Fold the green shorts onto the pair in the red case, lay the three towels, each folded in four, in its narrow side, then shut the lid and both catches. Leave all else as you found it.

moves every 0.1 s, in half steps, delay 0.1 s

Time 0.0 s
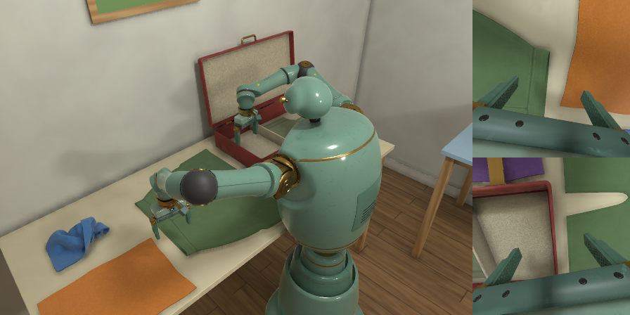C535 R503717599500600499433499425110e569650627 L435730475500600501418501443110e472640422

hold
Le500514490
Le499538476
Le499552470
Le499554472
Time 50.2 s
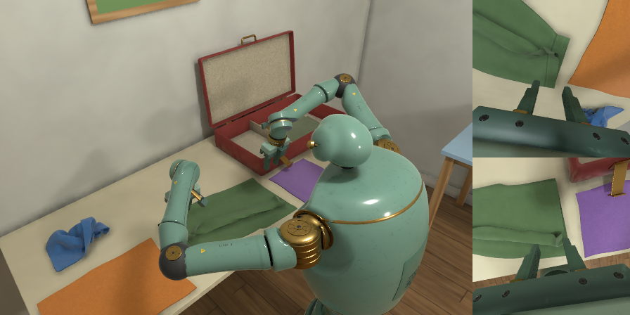C535 R525710536487598515575500566040e594640563 L443715481481595523425500434040e456680398

hold
hold
R490508498498502498506 L509504516498502498505
R478520497496506496514 L520508535496502498513
R470530497496510496500 L526512547494504496500
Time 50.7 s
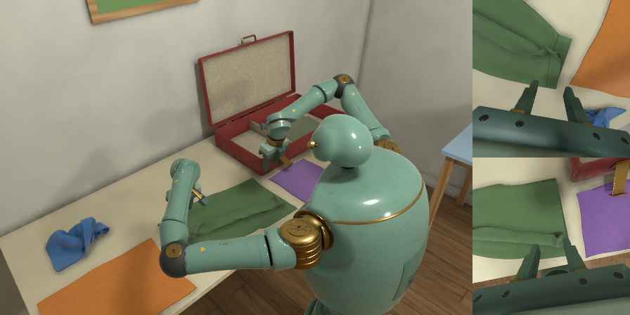C535 R524712536488598514576500565053e593640563 L445716484482596522424501434053e456680400

R470532495494510498510 L527516551492504494509
R468536494494510498500 L529522552490504494500
R466540494494512496511 L531528554490506494511
R468546494492514496500 L531532556490506494500
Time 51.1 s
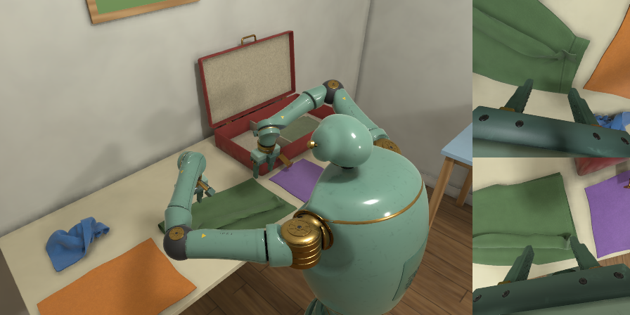C535 R516720535492599511581500559075e584645562 L451720495487598516422500437073e456680414

R470550495492514496511 L531538552490506494511
R474552495492516496500 L532542548490508494500
R478552495492516498511 L528546541488508491510
R486552495492514498500 L524546533488506491500
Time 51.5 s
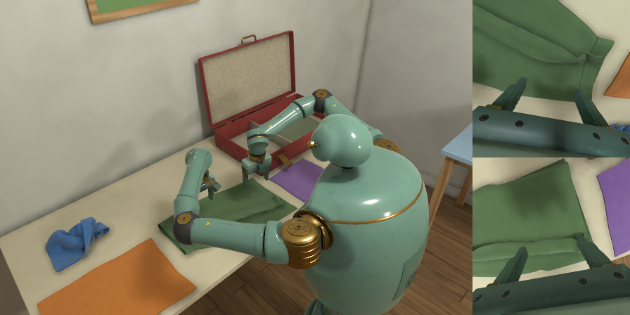C535 R510731533497600505587500549097e575653560 L457729507494599508419499441094e459683429

R492552496494512496503 L523546527490506494506
R496550498496508498500 L519548519494506496500
R500548498498504500500 L513548513496504496500
R502544500 L510548508
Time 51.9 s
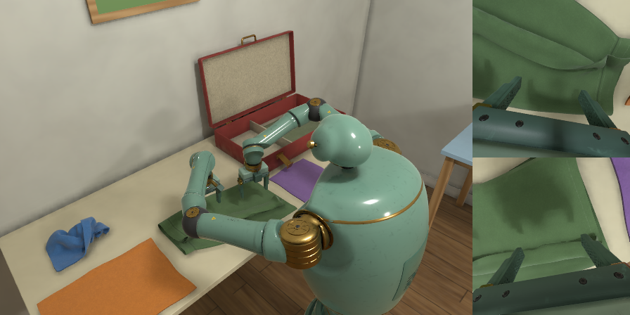C535 R508743533500600501591499542100e571662560 L462740512499600501417500445100e464688439

R500542500 L510546508500500500500
R500538500500500500500 L506544504
R500530500 L504536502
R502516498 L502520502
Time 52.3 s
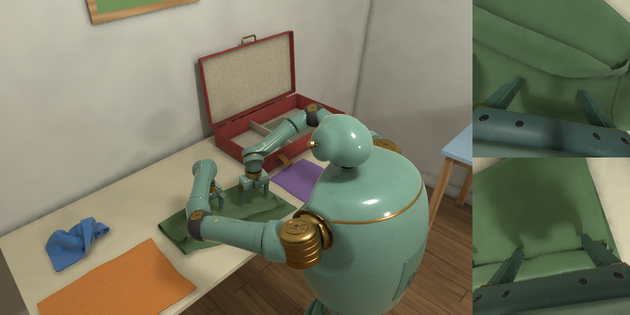C535 R508752533500600500591499541100e569668560 L463751514500600500416500445100e467693442

R502504498 L502506500
hold
hold
hold
hold
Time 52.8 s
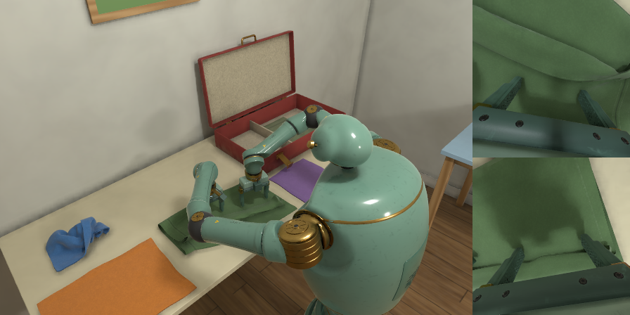C535 R508753533500600500591500541100e569669560 L463752514500600500417500445100e467695442

L500500500
R500500500
R500502500 L500500500
L500502500
R500502498
R500502498
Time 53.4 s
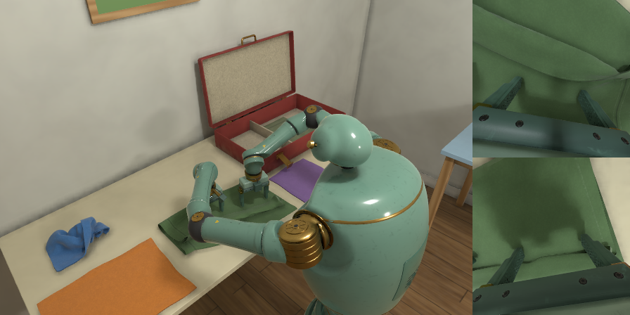C535 R508754533500600500591500541100e569670560 L463753514500600500416500445100e467695442

L500502498
R502502500
L500502500
R500502500
